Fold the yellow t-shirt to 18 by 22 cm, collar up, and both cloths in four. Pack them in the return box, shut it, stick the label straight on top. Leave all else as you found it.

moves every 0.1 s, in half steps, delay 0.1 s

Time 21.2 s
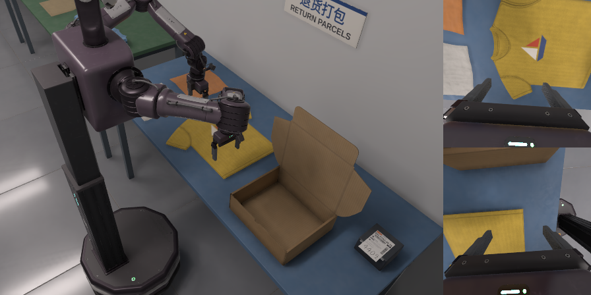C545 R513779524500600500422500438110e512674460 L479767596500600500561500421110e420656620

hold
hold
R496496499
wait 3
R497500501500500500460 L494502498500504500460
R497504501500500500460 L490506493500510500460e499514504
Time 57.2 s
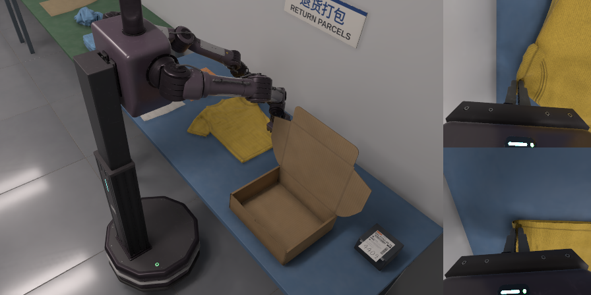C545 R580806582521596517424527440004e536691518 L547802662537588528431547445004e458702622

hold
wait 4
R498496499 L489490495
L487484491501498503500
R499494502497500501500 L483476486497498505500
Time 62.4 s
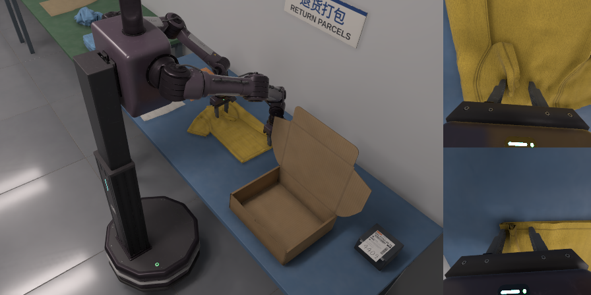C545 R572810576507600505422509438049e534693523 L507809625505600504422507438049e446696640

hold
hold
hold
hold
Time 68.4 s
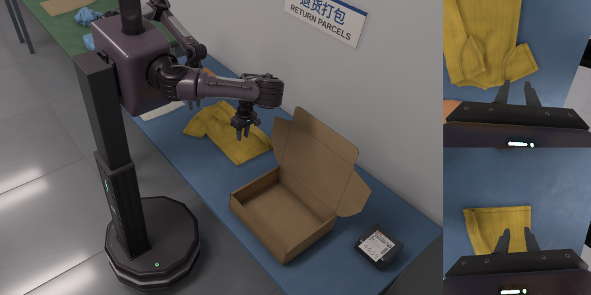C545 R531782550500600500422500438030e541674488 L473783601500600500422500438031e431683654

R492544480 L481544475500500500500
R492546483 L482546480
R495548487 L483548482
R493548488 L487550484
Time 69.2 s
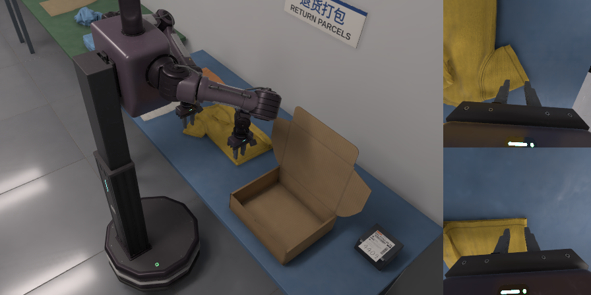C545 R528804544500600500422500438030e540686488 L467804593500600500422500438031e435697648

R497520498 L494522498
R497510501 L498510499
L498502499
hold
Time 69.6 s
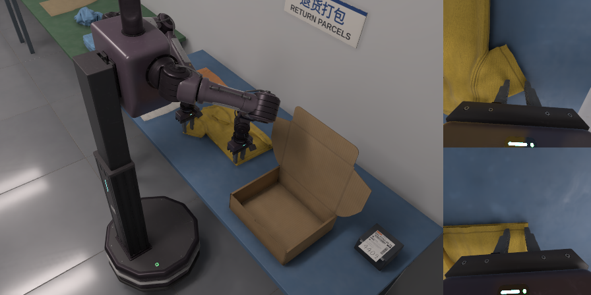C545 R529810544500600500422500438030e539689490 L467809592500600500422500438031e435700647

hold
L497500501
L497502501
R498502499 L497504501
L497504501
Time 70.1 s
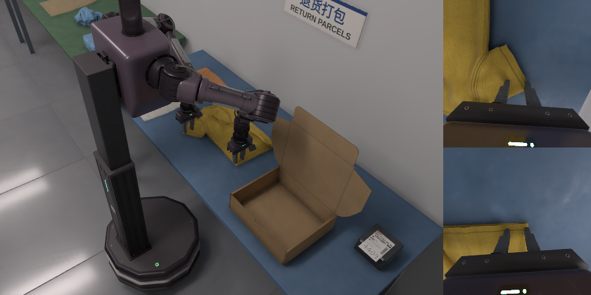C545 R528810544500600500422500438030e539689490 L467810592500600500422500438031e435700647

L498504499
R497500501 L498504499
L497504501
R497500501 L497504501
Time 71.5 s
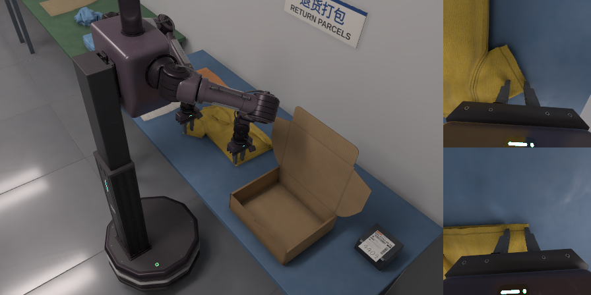C545 R528811544500600500421500439024e539690490 L467811592500600500421500438022e435701647

R498502499500500500490 L497504501500500500490
R498502499500500500490 L497504501500500500490
R498502499500500500494 L497504501500500500494
R498502499500500500494 L497504501500500500495
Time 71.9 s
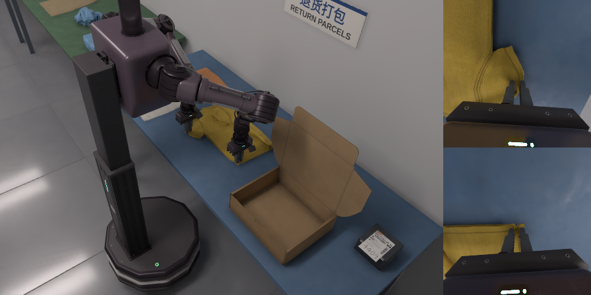C545 R528811544500600500421500439011e539690490 L467811592500600500421500438004e435701647

R497502498500500500494
hold
hold
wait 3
R498500499499500502500 L499498502
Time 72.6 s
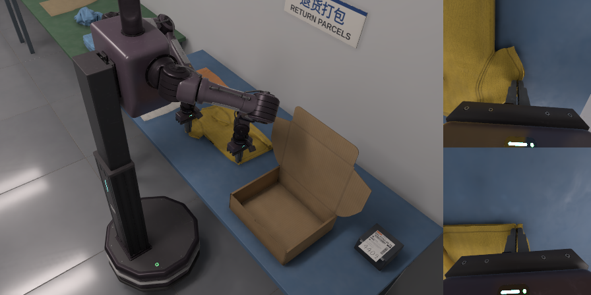C545 R528811544500600500421501439002e539690490 L467811592500600500421500438002e435701647

R498498499498500503500 L501492503
R500492500496498502500 L504480505499498502500
R501488503495498504500 L506470506498498503500
R501486503496500507500 L509466508498500503500
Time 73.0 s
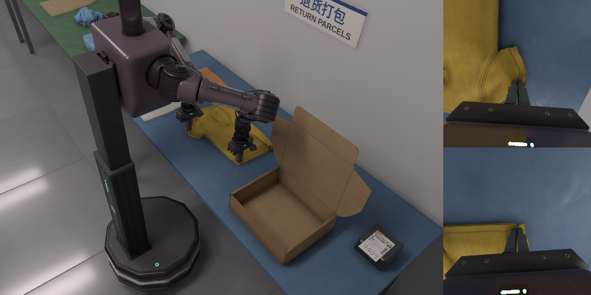C545 R529810544498600498422498438002e539689491 L468808593499600499422498438002e435700647

R501484503494500508500 L511464512497500505500
R504482505494500508500 L514462512496500507500
R504484505493500507500 L515462513497500505500
R504486505493500507500 L518464517497500505500
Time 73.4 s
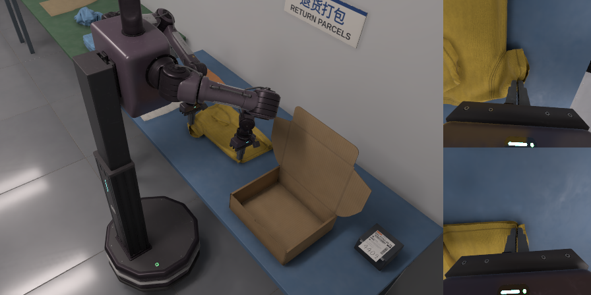C545 R530806544492600494422490438002e540688493 L471800596495600496422494438002e435695649

R504486505493500507500 L519468518496500507500
R506488506494500508500 L520472516494500506500e509474501
R506490506494500508500 L521474519494500506500e510476500
R506490506493500507500 L523476520496500507500e508486498
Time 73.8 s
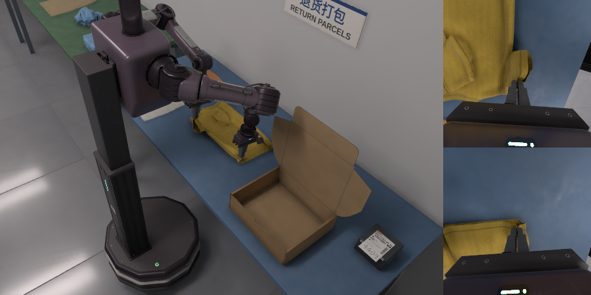C545 R531804546486598489423482439002e540687496 L476793599491599492422488438002e436690650

R507490507492500509500 L524478521497500505500e509488497
R509490508493500510500 L528478523497500505500
R507492507494500508500 L529480525496500507500
R508494506493500507500 L528484523496500507500
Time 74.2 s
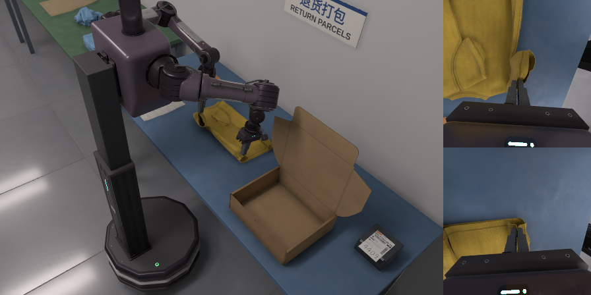C545 R533802547479596484424474440002e540687502 L482788605486598489423482439002e438686649

R507494507493500507500 L528486523495500504500
R507494507493498507500 L528490523495500504500e527484485
R507496507493500507500 L526496525497500505500e536478479
R506500506494500508500 L529502525497500505500
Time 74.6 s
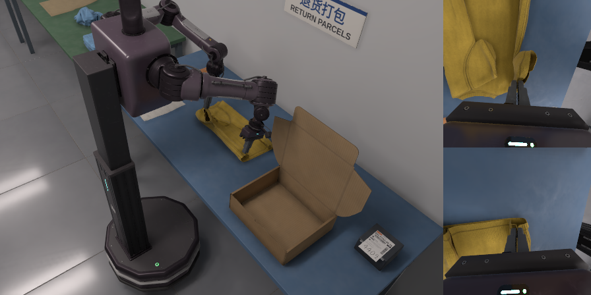C545 R536801549474594479426466441002e539687508 L489786610482597486424477439002e441684647

R506502506494500508500 L529508525498500503500
R507502507493500507500 L526514522498500503500
R506504506493500507500 L526520522496500502500
R505506503493500507500 L526522522496500502500
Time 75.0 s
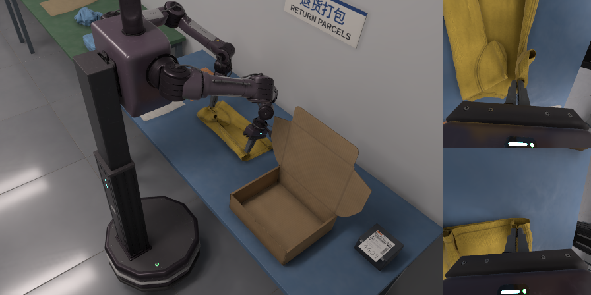C545 R538802551468591474429458444002e538690516 L496789615478596483425472440002e447683643

R506504506496500507500 L524524521498500503500
R504504505496500507500 L523524520
R503508502494500506500 L519526518499500502500
R503510502495500504500 L518528517
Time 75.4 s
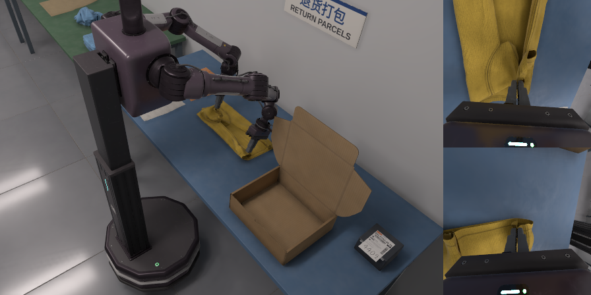C545 R540804552462588470431452446002e534693524 L502794620476595481426470441002e454688635

R502510504497500505500 L516530516
R501510503497500505500e466526547 L513530513
R499508502498500503500e470524545 L509528511
R498506499e476518532 L504520508
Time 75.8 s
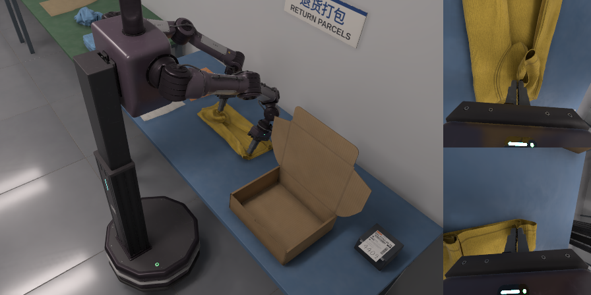C545 R541807553459585468433448447002e528698533 L506801624476595481426469441002e459694625

R497504498499500502500e479514524 L502512504
R495500497
hold
hold
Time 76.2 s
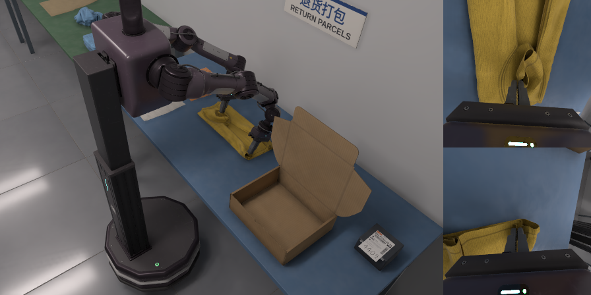C545 R541808554458585467434447447002e525700537 L508804625476595481426469441002e462699617

L492498497
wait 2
L489496498
R493496496 L488494497
hold
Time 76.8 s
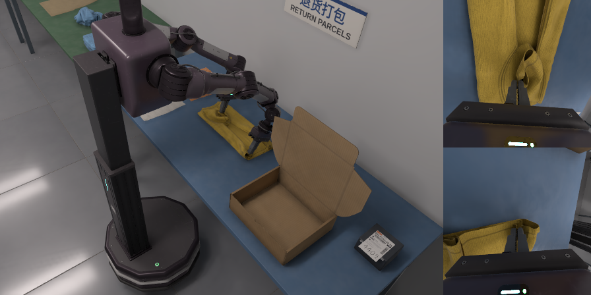C545 R541808554458585467434447448002e525700537 L508804625476595481426469441002e461699618

R493496496
hold
hold
hold
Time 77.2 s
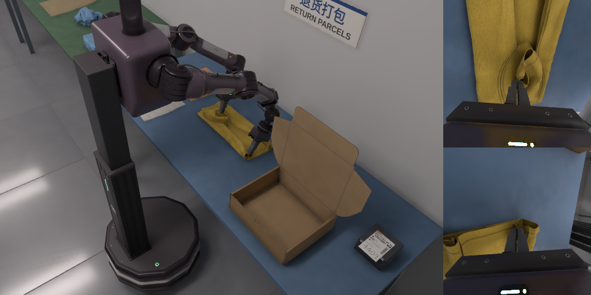C545 R541808553458585467434447448002e526700536 L507804625476595481426469441002e461698619

hold
R497496498
R498496499501500498500 L494500498501500498500
R499496502502500497500 L497500501
R502496504502500497500 L498500503502500497500
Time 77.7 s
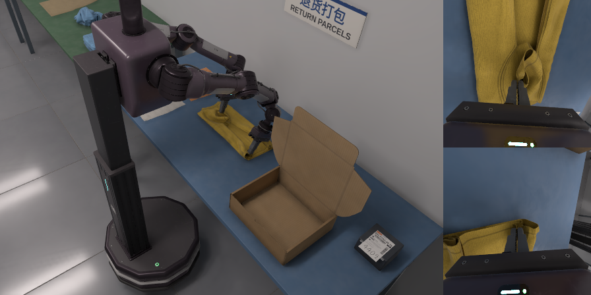C545 R542808554458585467433447447002e526699536 L508804625476595481425470441002e461698619

R505498503503500495500 L499502502
R505498503503500495500 L499502504502500497500
R505496503503500495500 L500502500502500497500
R504496505503500495500 L499502502502500497500
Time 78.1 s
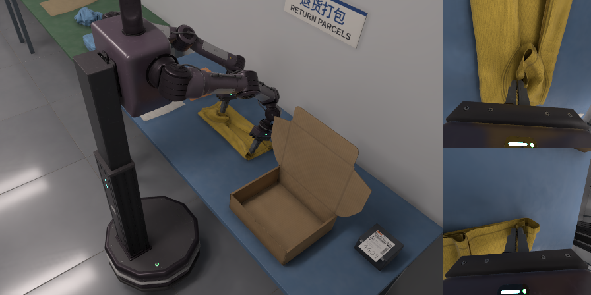C545 R543808555461587469432450446002e527698535 L509805626478596483425472440002e461699619

R501498503 L496500502
R497498501501500498500 L494498501501500498500
hold
R497496498
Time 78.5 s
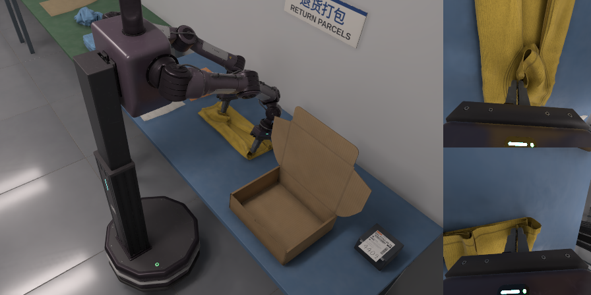C545 R545808556463588471431453445002e528698534 L510806626480597484424474440002e461699619

hold
hold
hold
R493496496498500499519 L492498497500500500520
hold
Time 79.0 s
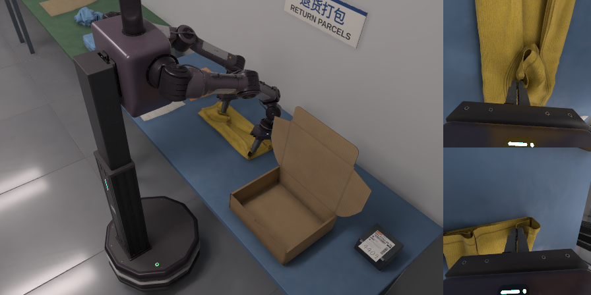C545 R545808557463588471431453445002e527698535 L510806626480597484424474440002e461699619

hold
hold
hold
hold
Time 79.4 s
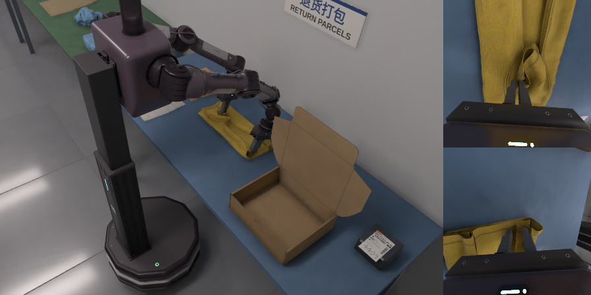C545 R545807556463588470431453446021e527698535 L510806626480597484424474440013e461699618

hold
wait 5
R497494498501500498500 L493494500501500498500
R500488500503500495500 L494486501502500497500
R503476502506500492500 L498476503504500493500
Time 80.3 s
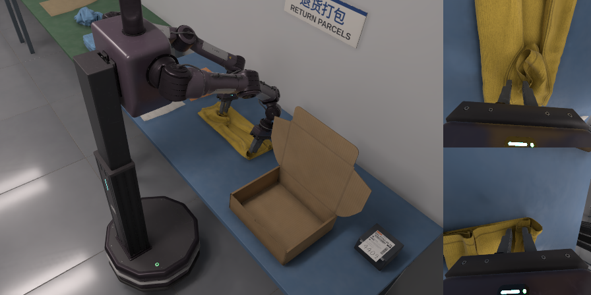C545 R545807556464588471430453445021e528697534 L510806626480597484424475440022e461699619

R505466503509500490500 L501466506508500491500
R506456506512500486500 L499458504509500490500
R503450509513500485500 L499452502507500490500
R499446512513500485500 L495448504506500492500
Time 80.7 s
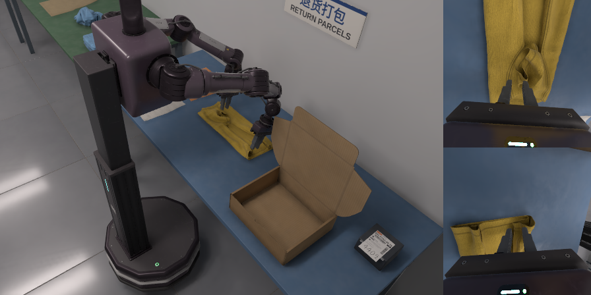C545 R547801558471593477427463442021e535688524 L511799627486598490423483439022e456692631

R495444514513500485500 L491448506504500493500
R492446519512500486500 L488448507504500493500
R491446520510500485500 L486448510504500493500
R489446524510500485500 L482450512504500493500
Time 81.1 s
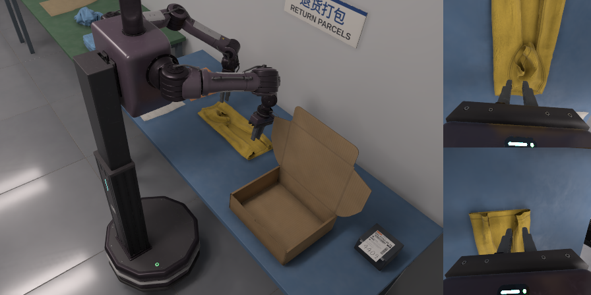C545 R547789561483597486424478439021e540678512 L510788629492599494422490438022e450684640

R484446528512500486500 L478450512504500493500e474466528
R482450527512500486500 L476452510504500493500e470466526
R483456525511500488500 L477456509504500493500
R484464523508500488500 L480464508503500495500
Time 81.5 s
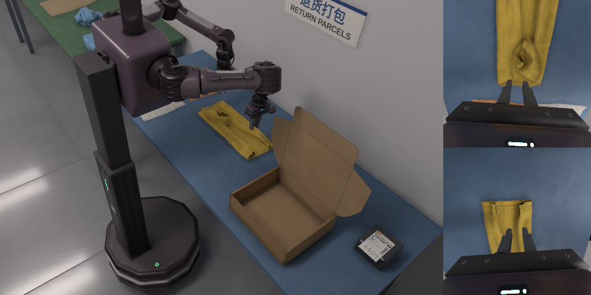C545 R544777567494600495422492438021e541672506 L506777631497600498422496438022e442676648

R488474518506500492500 L482474505502500497500
R491484510503500495500 L488484504
hold
L496498499
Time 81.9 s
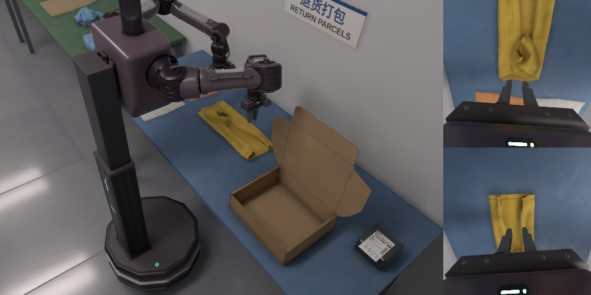C545 R541771571500600499422500438021e541669505 L503771633500600500422500438022e437673651

hold
hold
hold
R497498501
R499500502 L502500501
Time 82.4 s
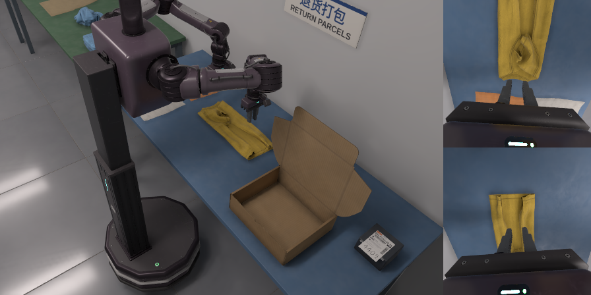C545 R542771571501600499422500438021e541669505 L502771633500600500422500438022e436673651

R501500503
L500500500
hold
hold
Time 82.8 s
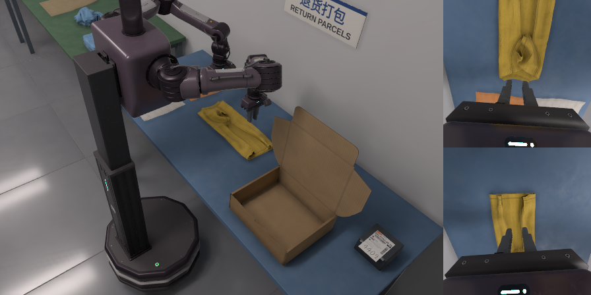C545 R542772572500600499422500438021e541669506 L503771633500600500422500438022e437673651

hold
R500498500 L499498502 B499500500
R502498504 L502498504 B497499500
R504498505 L506498506 B495499500
R506498506 L506498506 B494499500
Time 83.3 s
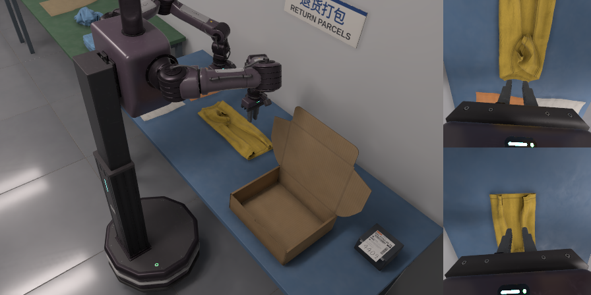C545 R542772572500600499422500438021e540669505 L503771633500600500422500438022e437673651

R508498510 L506498509 B492498500
R510498514 L510500514 B490498501
R512498515 L513500516 B489498501
R513498516 L513498516 B488497501
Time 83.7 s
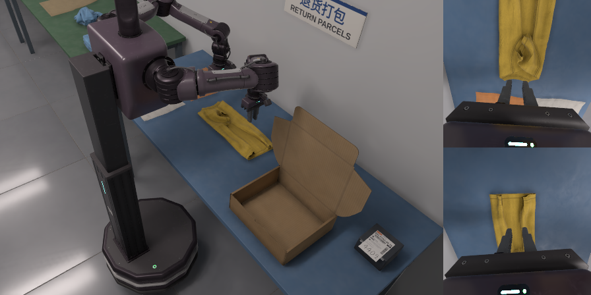C545 R542772572500600499422500438021e538669505 L503772633500600500422500438022e436673647

R514498519 L515498517 B487497501
R517500518 L517498518 B486497500
R518498520500502500500 L517498521 B485497500
R517498521 L519498522502502501500 B485497501
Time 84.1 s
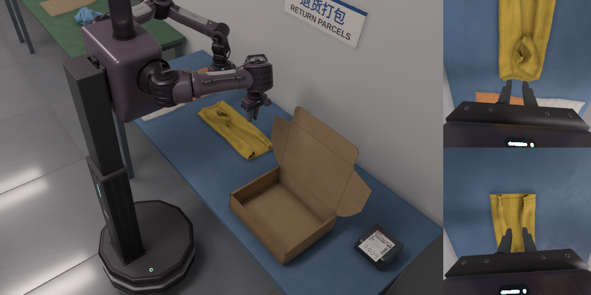C545 R542772572500600499422500438021e533670505 L503771633500600500422500438022e435673641

R517498521 L518498520 B485497501
R518500520 L517498521501500498500 B485496501
R517498518 L517500521 B485496501
R517498518 L517498518 B485497500
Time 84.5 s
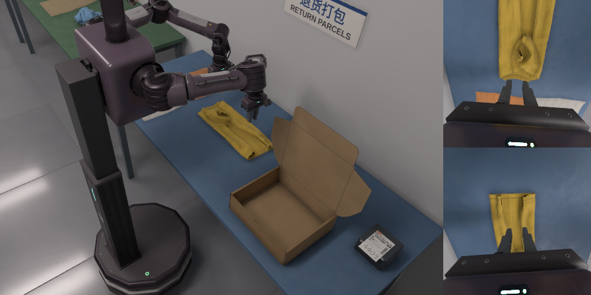C545 R542772572500600499422499438021e528671506 L503772633500600500422500438022e434674632

R515498517 L515498517 B486497500
R513498516 L512498518 B488497501
R512498515 L513498516 B489498501
R510500514 L511500512 B490498500
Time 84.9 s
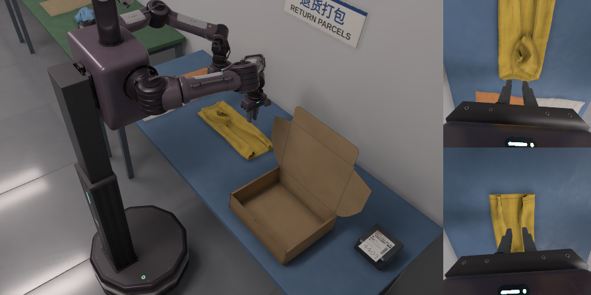C545 R542772571500600499422500438021e522671506 L503771633500600500422500438022e433675624

R509498511 L507500512 B492498500
R506498506 L504498508 B494499500
R502498504 L504498505 B495499500
R501498503
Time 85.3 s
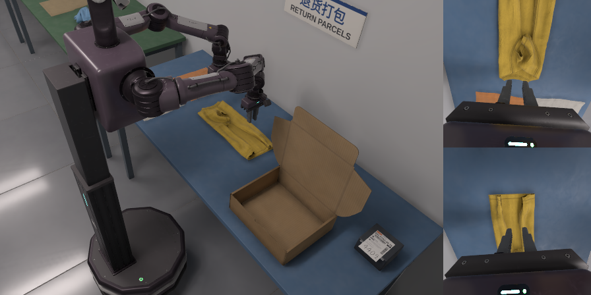C545 R542772571500600499422500438021e518672507 L503772633500600500422500438022e434676618

R499498502 L496498499 B499500501
hold
hold
R497498498
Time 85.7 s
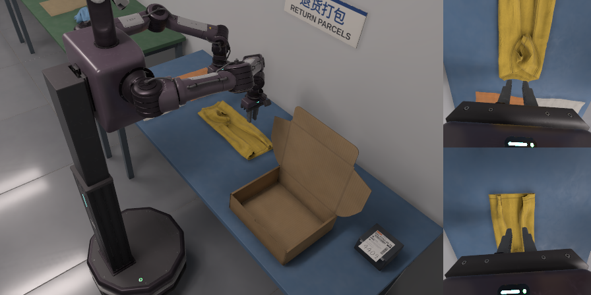C545 R542772571500600499422500438021e517672507 L503772633500600500422500438022e434676617

hold
hold
hold
hold
R498500499500504500488 L496500499501496498487
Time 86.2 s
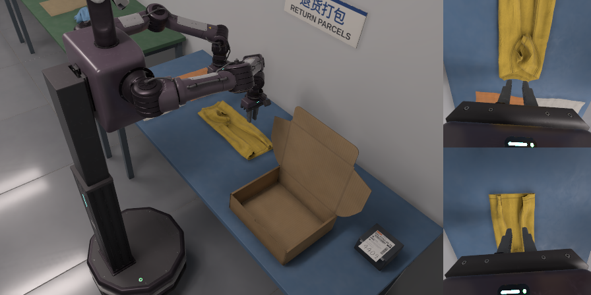C545 R541772571500600499422500438021e517672507 L503771633500600500422500438022e433676617

R497502501501510498500 L494502501501490498500
R499504502503516499500 L492504502499484497500
R501506503503522499500 L492506502499478497500
R502510501504526498500 L491510503501474496500
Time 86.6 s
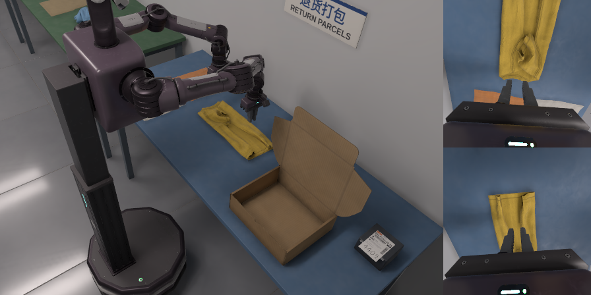C545 R542772572501600500417501444009e518673507 L503772633501600501426501432022e432677619

R501512503506528499500 L489512505501472496500
R501514503506530499500 L489516505501470496500
R503516502504532498500 L492516504500468493500
R502518501504532498500 L491516503500470493500
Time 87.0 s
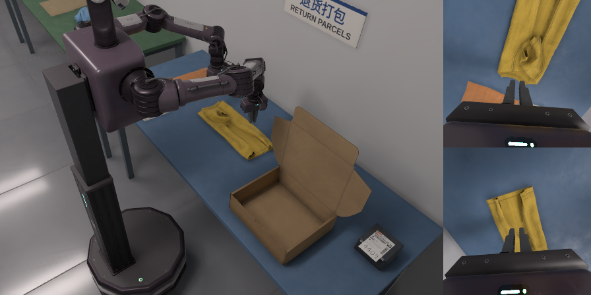C545 R543775573502600503407503463009e518676506 L501775635504600502443504418009e429679622

R501516503504530498500 L491518503501470496500
R501518503506530499500 L492518504501470496500
R502520501507530497500 L492520504501470496500
R503522499504530498500 L493520503501470496500
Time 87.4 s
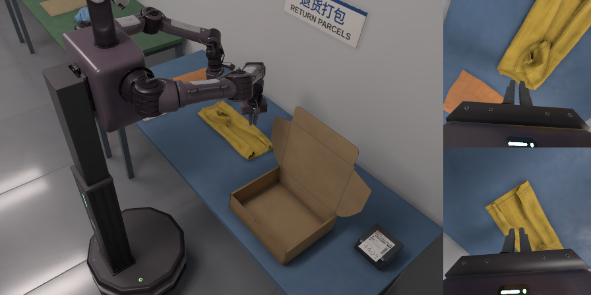C545 R543780574504600506401505486009e518680505 L500780636508600503464506407009e425683624

R500520500504530498500 L493520503501470496500
R501520503504530498500 L491522503499470494500
R500524500506530499500 L492524502500470493500
R500524500506530499500 L493524503502470494500
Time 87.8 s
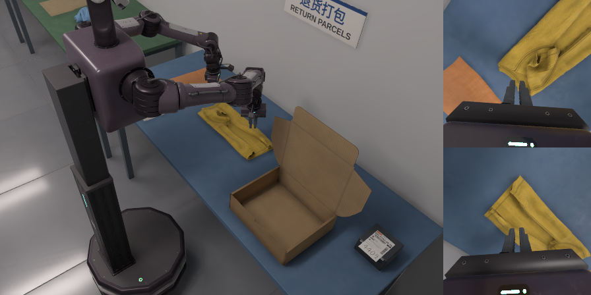C545 R544785574507599507401506510009e518685505 L499785637510599505487507401009e423687625

R501524498504530498500 L493524503501470496500
R500524500504530498500 L494524501501470496500
R500524500507530497500 L494524501501470496500
R500526500506530499500 L493524503500470493500e503516495
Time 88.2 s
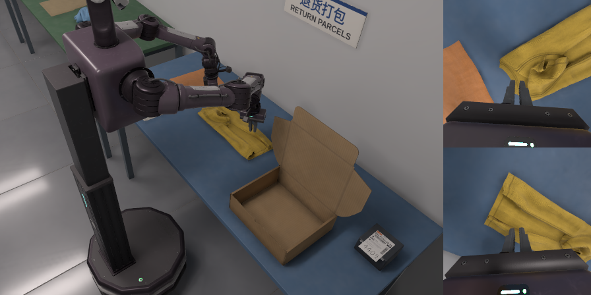C545 R545791575510599509406507533009e517689504 L498791638513599509511507401009e421692625

R501526498506530499500 L493528500500470493500
R500528500506530499500 L494528501498470492500
R498530499507530500500 L496530502498470492500
R498532499507530500500 L494534501497470493500
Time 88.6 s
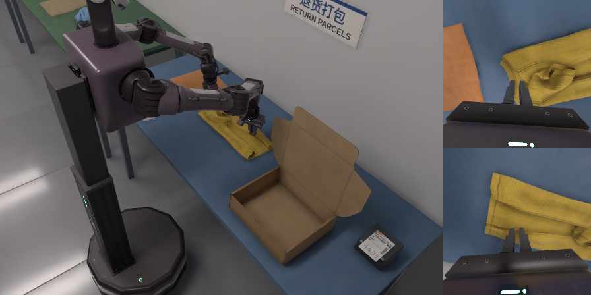C545 R546797575513599510416505555009e516695504 L498797639515598512534506406009e419696625

R499534497507530500500 L496534499497472493500
R499532497507526500500 L496532499500474493500
R499528497504522501500 L497528498500478493500
R499520497503518499500 L496520499499484494500
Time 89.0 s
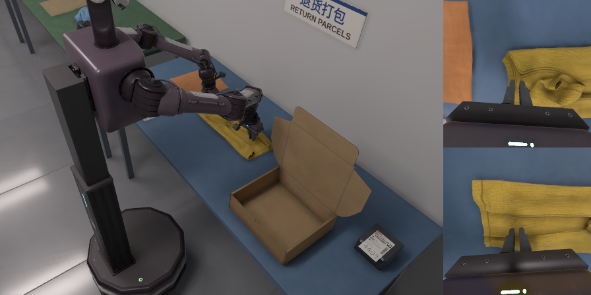C545 R546805575515598513431502572009e514700504 L497805639518597514554502416009e418702624

R498512499503512499500 L496512499498488496500
R497506498 L497504498
hold
hold
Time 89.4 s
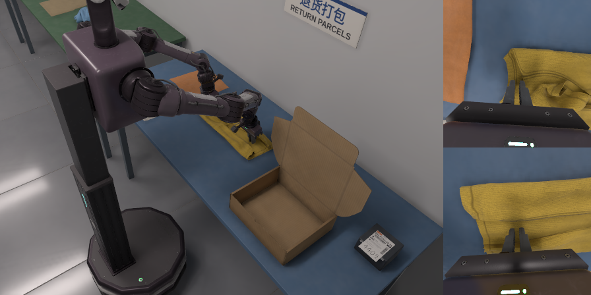C545 R546809575516598513438500578009e512703505 L497809639519597515562500421009e417705623

L498498499
hold
hold
R499496497
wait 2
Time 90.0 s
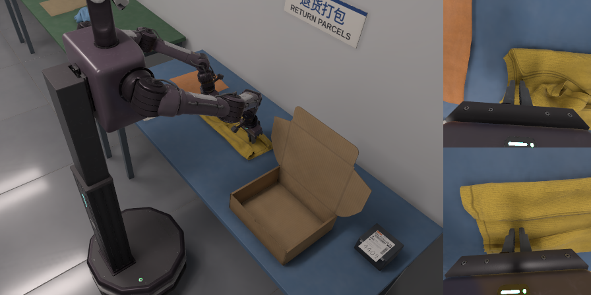C545 R546809575516598513438500578009e512703505 L497809640519597515562500421009e417705623

hold
L497500498
R497500498 L498502499
L498504499
L498504499
R499500497 L498504499
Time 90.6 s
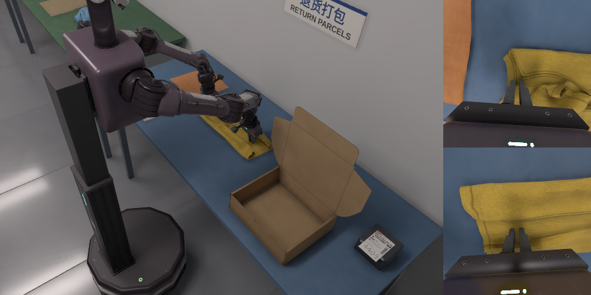C545 R546809575516598513438500578009e512703505 L497809640519597515562500421009e418705622

L498502499
L498502499
R497500498 L498504499
L498504499
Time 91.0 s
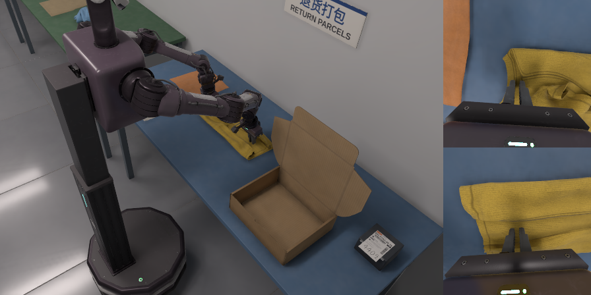C545 R546809575516598513438500578009e512703505 L497811640519597515562500421009e418706621

R498500499
hold
R498502499 L498504499
hold
